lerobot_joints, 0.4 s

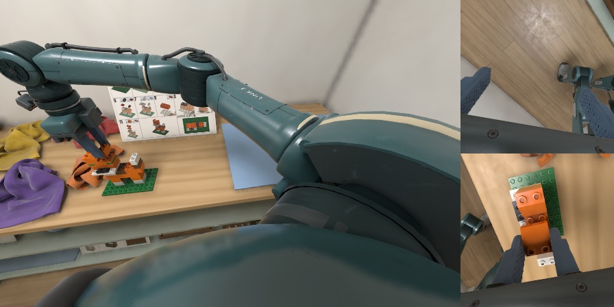R joints 95 5 -86 58 92 -97 0, 552 -9 167, 0 -1 -100, 80 -60 0, 31. L joints 19 103 -5 107 106 -99 16, 336 469 225, 0 0 -100, 0 -100 0, 110. Torso joints 354. Base. Head -44 46. Camera 87 -55 463, 50 -48 -72, -69 -72 0
{"right_j1.pos": 95.4, "right_j2.pos": 5.0, "right_j3.pos": -86.0, "right_j4.pos": 58.2, "right_j5.pos": 92.2, "right_j6.pos": -97.0, "right_j7.pos": 0.2, "right_grip.pos": 28, "left_j1.pos": 19.1, "left_j2.pos": 102.9, "left_j3.pos": -5.5, "left_j4.pos": 107.5, "left_j5.pos": 105.9, "left_j6.pos": -99.5, "left_j7.pos": 16.0, "left_grip.pos": 100, "t1.pos": 353.9, "forward.pos": 0.0, "left.pos": 0.0, "turn_left.pos": 0.0, "pan.pos": -43.9, "tilt.pos": 46.2}

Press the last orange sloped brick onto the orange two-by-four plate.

{"right_j1.pos": 94.5, "right_j2.pos": 5.1, "right_j3.pos": -86.2, "right_j4.pos": 58.4, "right_j5.pos": 91.5, "right_j6.pos": -95.9, "right_j7.pos": 0.0, "right_grip.pos": 0, "left_j1.pos": 19.1, "left_j2.pos": 102.8, "left_j3.pos": -5.5, "left_j4.pos": 107.5, "left_j5.pos": 106.0, "left_j6.pos": -99.5, "left_j7.pos": 16.0, "left_grip.pos": 100, "t1.pos": 353.9, "forward.pos": 0.0, "left.pos": -0.1, "turn_left.pos": 0.0, "pan.pos": -43.8, "tilt.pos": 46.2}
